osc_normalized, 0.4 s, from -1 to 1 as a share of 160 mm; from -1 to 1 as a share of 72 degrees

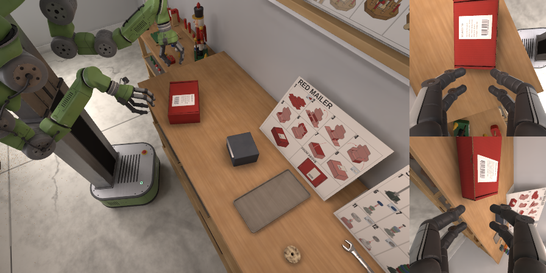R 372 -70 155, 73 -2 -69, 69 -2 73, 44, tips 19 -30 146, 18 30 147, -18 31 147, -18 -30 147. L 496 179 196, 14 -25 -96, -99 3 -15, 44, tips 18 30 147, 18 -30 147, -18 -29 147, -18 30 147. Base. Camera 601 -758 870, 1 57 -82, 100 -8 -4

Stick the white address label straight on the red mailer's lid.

[-0.011, -0.029, 0.041, 0.002, 0.015, 0.005, 0.29, 0.000, 0.000, 0.000, 0.000, 0.000, 0.000, 0.000, 0.000, 0.000, 0.000, 0.000, 0.000, 0.008, 0.051, 0.031, -0.014, -0.008, 0.000, 0.30, 0.000, 0.000, 0.000, 0.000, 0.000, 0.000, 0.000, 0.000, 0.000, 0.000, 0.000, 0.000, 0.000, 0.000, 0.000]
